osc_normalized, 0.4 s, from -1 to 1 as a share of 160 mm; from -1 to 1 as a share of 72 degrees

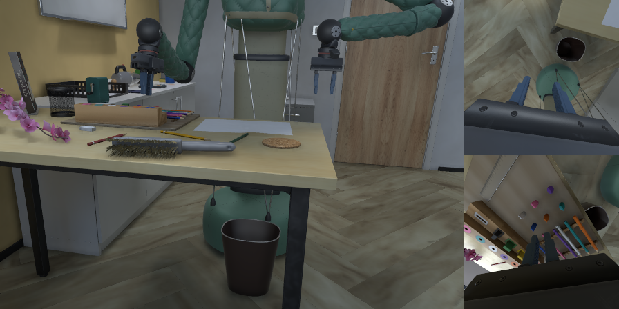R 588 -323 832, 24 0 -97, -86 46 -21, 13. L 383 292 842, 0 0 -100, 0 -100 0, 46. Base. Camera 1739 190 958, -95 -17 -27, -18 98 2

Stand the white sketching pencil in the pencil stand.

[-0.089, 0.018, -0.185, -0.034, 0.150, 0.305, 0.77, 0.000, 0.000, 0.000, 0.000, 0.000, 0.000, 0.17, 0.000, 0.000, 0.000]
